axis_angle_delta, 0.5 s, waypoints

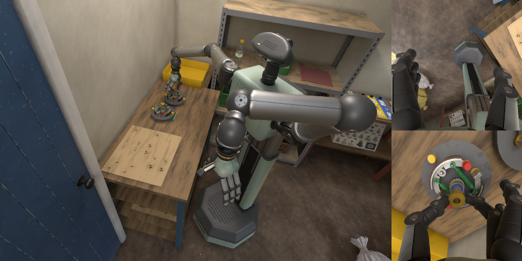R 103 -792 122, 0 -1 -100, 100 9 0, 22, tips 0 -21 144, 23 77 145, 0 19 146, -23 78 145. L 493 265 509, 0 0 -100, 0 -100 0, 126, tips 0 76 145, 23 -74 147, 0 -74 147, -23 -74 147. Base. Camera 809 546 1135, -42 -58 -70, -85 52 8

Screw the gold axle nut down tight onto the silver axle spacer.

right position: 0.2 -0.2 0.1; rotation: 0.00 -0.01 -1.00 64.2; gripper: 0.7; thumb: 0.0 1.3 -0.5; index: 0.0 0.1 0.0; middle: 0.0 -2.0 -0.8; ring: 0.0 0.0 0.0
left position: 0.0 0.0 0.0
base: 0.0 0.0 0.0
